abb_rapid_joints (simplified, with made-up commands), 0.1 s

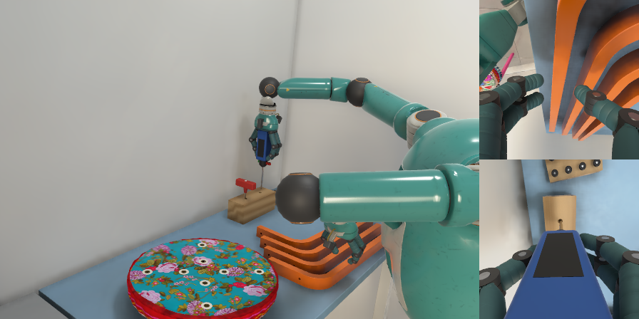R joints 87 85 -77 74 -79 87 36, 498 -503 215, 1 -1 -100, -88 47 -1, 36, tips 0 -25 145, 12 28 146, -12 28 147. L joints 92 26 -91 118 -101 49 82, 222 -116 75, -22 -40 -89, 87 -49 1, 33, tips 0 26 145, 12 -25 147, -12 -25 147. Torso joints 475. Base. Camera 364 1021 663, 13 -95 -30, -98 -16 7
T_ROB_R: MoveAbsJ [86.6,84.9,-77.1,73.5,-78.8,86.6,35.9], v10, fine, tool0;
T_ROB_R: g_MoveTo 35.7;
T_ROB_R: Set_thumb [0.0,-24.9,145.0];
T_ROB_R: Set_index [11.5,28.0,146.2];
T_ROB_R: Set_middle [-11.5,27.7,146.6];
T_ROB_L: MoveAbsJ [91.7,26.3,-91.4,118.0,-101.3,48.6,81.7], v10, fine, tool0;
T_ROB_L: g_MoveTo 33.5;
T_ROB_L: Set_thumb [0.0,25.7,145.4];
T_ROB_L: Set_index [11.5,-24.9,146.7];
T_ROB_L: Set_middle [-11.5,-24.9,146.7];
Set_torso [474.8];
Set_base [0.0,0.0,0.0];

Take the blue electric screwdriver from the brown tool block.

T_ROB_R: MoveAbsJ [87.9,87.1,-75.8,72.2,-77.3,89.8,34.1], v300, fine, tool0;
T_ROB_R: g_MoveTo 21.1;
T_ROB_R: Set_thumb [0.0,3.8,132.2];
T_ROB_R: Set_index [11.5,4.9,138.7];
T_ROB_R: Set_middle [-11.5,3.6,138.9];
T_ROB_L: MoveAbsJ [91.7,26.2,-91.4,117.9,-101.4,48.6,81.7], v10, fine, tool0;
T_ROB_L: g_MoveTo 33.9;
T_ROB_L: Set_thumb [0.0,25.7,145.2];
T_ROB_L: Set_index [11.5,-25.5,146.3];
T_ROB_L: Set_middle [-11.5,-25.5,146.3];
Set_base [0.1,0.0,0.0];
